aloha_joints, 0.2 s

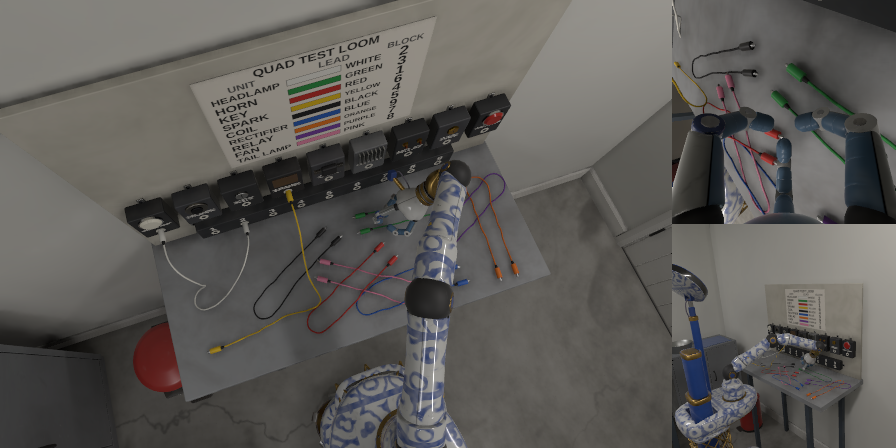R joints 17 56 -24 57 -128 -97 -130, 600 -125 50, 0 64 -77, -2 -77 -64, 26, tips 0 -21 132, 19 11 133, -19 11 133. Torso joints 477. Base. Camera 258 121 1225, 30 -10 -95, -31 -95 0
[0.293, 0.981, -0.423, 0.989, -2.237, -1.689, -2.277, 0.19, 0.000, -0.021, 0.132, 0.019, 0.011, 0.133, -0.019, 0.011, 0.133, 0.477, 0.000, 0.000, 0.000]

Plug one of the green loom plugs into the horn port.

[0.292, 0.993, -0.420, 0.997, -2.233, -1.666, -2.292, 0.19, 0.000, -0.021, 0.132, 0.019, 0.011, 0.132, -0.019, 0.011, 0.132, 0.477, 0.000, 0.000, 0.000]
